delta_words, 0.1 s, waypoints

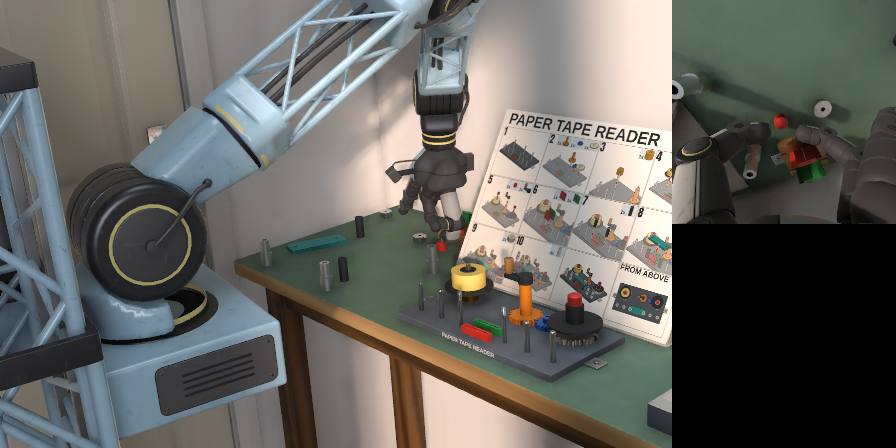R 140 592 1649, -3 99 10, -26 -10 96, 30, tips 0 -28 158, 30 122 160, 0 25 160, -30 124 156. Base. Camera 621, -3 32 95, 100 9 0

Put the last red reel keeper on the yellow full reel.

R up 1 near 1 tipaway 0 close 1t500500500i500504496m500500500r500500500 B500500500
